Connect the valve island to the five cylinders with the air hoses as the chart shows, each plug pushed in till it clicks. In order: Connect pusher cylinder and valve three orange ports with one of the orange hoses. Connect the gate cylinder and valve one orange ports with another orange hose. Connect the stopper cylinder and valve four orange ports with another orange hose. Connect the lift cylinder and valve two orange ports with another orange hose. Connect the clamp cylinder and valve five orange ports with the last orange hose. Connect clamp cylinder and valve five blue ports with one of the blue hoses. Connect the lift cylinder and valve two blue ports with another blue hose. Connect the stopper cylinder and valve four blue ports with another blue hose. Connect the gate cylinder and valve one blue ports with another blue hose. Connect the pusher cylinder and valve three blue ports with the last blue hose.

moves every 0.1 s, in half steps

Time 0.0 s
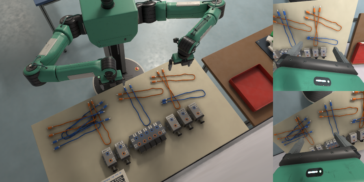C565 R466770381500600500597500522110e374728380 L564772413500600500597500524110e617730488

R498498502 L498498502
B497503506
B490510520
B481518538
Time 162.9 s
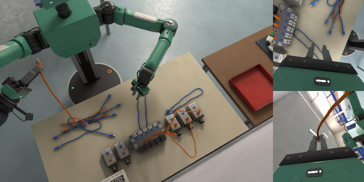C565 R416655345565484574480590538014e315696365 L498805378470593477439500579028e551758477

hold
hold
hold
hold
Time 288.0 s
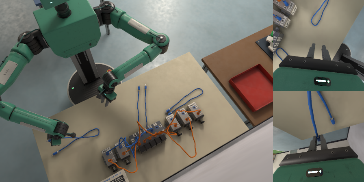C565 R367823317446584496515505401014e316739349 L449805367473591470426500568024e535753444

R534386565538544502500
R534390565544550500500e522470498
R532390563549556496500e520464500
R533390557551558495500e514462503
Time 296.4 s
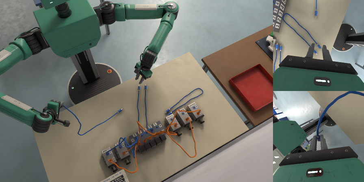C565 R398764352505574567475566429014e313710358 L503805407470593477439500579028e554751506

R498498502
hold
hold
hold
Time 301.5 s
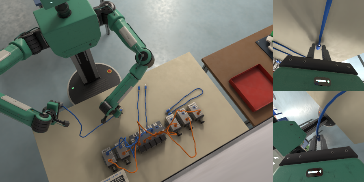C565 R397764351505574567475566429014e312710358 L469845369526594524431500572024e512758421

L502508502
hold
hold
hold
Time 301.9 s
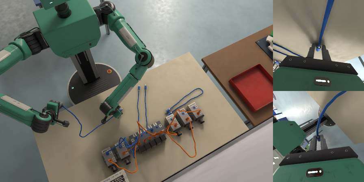C565 R397764351505574567475566429014e312710358 L469847369526594524431500572024e512759421

L500498502
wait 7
L502498502500500500476
hold
hold
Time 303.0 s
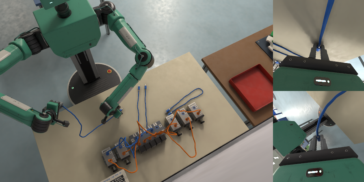C565 R397764351505574567475566429014e312710358 L469847369526594524431500572013e512759421

L500498504
hold
hold
hold
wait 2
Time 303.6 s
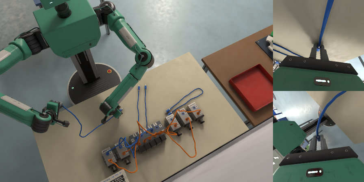C565 R397764351505574567475566429014e312710358 L469847369526594524431500572013e512759421

Re503518490
Re496542484
Re494554481
Re496556482
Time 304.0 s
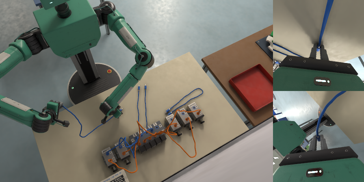C565 R397764351505574567475566429014e310716356 L469847369526594524431500572013e512759421

Re498556482
Re497556484
R502498504e503554484
R504498504e507554485
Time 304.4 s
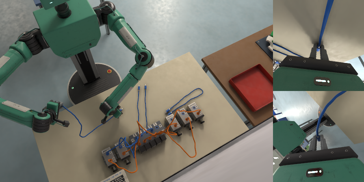C565 R397764351505574567475566429014e309728353 L469847369526594524431500572013e512759421

R518506504498500498500e515542485 L502478502
R538520502496500496500e527520486 L502452502
R566534502491502491500 L508424503493492507500
R588548500485506487500 L514406503485484515500
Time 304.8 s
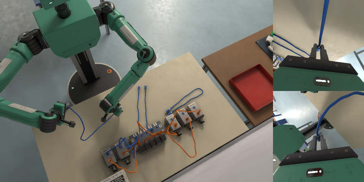C565 R407770351509577564477564427014e313733350 L470835369522595522428501569013e515754423

R604556500478508482500 L534408505474474522500
R613560496474512477500 L549424509465468527500
R615562495468514473500 L567444510459464530500
R613562492467516471500 L577458509455462528500
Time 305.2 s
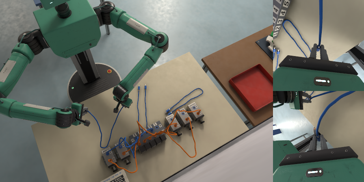C565 R430783350527584547480552417014e324737347 L482820370500600498413501550013e534747441

R607560490463518470500 L583468512455462526500
R604558488461522470500 L589474510454464522500
R602556483461524470500 L596478509452464518500e558516632
R600554483461526470500e525512494 L600482509451464513500e542518628
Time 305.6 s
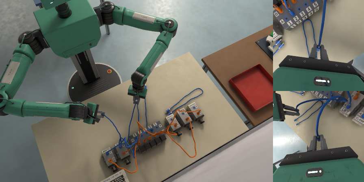C565 R453796346549585517475533409014e331741346 L502815372491592463403501525013e549750470

R598554483460526472500e557506493 L604484508451466511500e533526624
R596552483460528472500e539500496 L608488506451466508500e520526612
R592554482462528474500e579522497 L612494504453466504500e511530597
R590552480464528475500 L614496501456468502500e504530583
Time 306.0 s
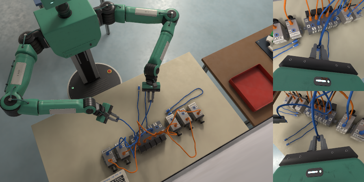C565 R473808342564575483461513409014e344743345 L525813373500574433400500499013e554755495

R591554476464530477500 L615506491458470498500e500532560
R589558474466530477500 L618522481460472496500e497542534
R581554473472524479500 L601534469470478497500e495544506
R567550474479518484500 L576542463482486498500e494542477
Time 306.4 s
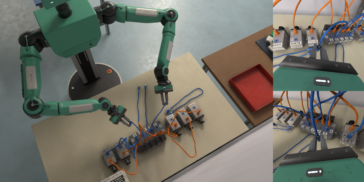C565 R492820337569558457446502416014e362762347 L549819369514555418402499482013e553763504

R546544476489510491500 L544540460e494536461
R532536481 L523536464496496498500e494528457
R517520488498502498500 L506524474e495518465
Le498508482
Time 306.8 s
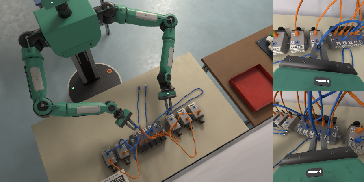C565 R498827333569555453443501418014e370771350 L554826363517553417402499480013e552768497

L496498500500500500500
R498496502 L498496502
hold
hold
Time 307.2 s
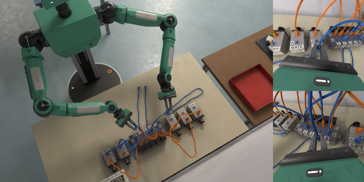C565 R498826333569555452443501418014e371771350 L554826363517553417402499480013e552768497

hold
L496496500
R496498500 L494496499
L494496499
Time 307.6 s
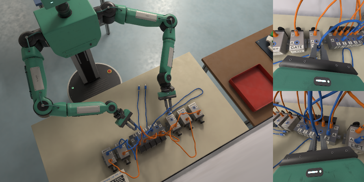C565 R498826333569555452443501418014e370771350 L554826362517553417402499480013e552768497

hold
hold
hold
R507496491 L503496486
R518494480 L509494473
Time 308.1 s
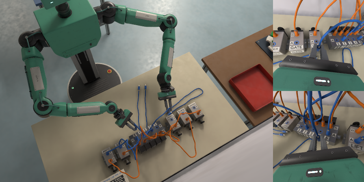C565 R499826332569555452443501418014e371771351 L554826361517553417402499480013e552768496

R531492469498500498500 L514494457
R536492463 L517496449498500500500
R531498469e537498513 L514500453
R520504476500500498500e529500511 L509506469
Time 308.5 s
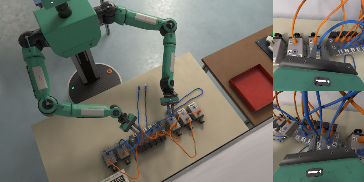C565 R506826325569554452443501418014e378770353 L558826351516553417402499480013e551768487

R509510489e521506508 L503510486
R500514498 L498514496
R498520502 L498520500
R498526502 L498526502
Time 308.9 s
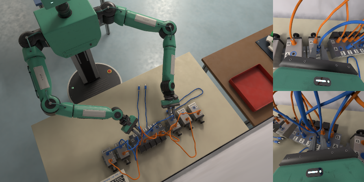C565 R508829324570553452443501418014e379772354 L559829349516552416402499480012e550771484

R498522502 L498518502
hold
hold
hold
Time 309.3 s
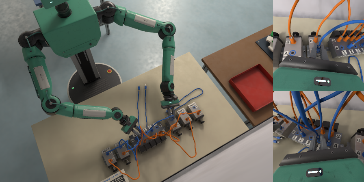C565 R508830324570553452443501418014e380774354 L559831349517552416402499480013e550772484

R498520500 L498516502
R498528502504502502500 L498528502504500500500
R498534502 L498534502
R498538502 L498538502
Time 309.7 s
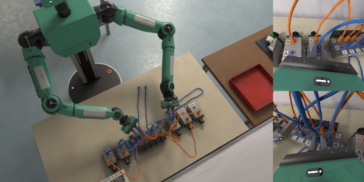C565 R508832324570552451442501419014e380776355 L559831349517551416402499480013e550774483

R498532502 L498538502
R496532502 L498528504
R496524502 L498522504
R498514502e506486499 L498512504e503486492
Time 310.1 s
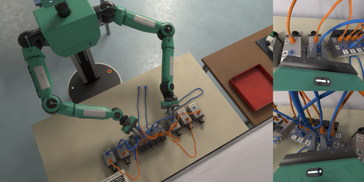C565 R508832324570551451442501418014e380777355 L559833349517551416402499480013e549775483

R498506502 L498504502e503482492
R498498502 L498496502e503484494
R496496502 L498494504e501492494
Le500494496
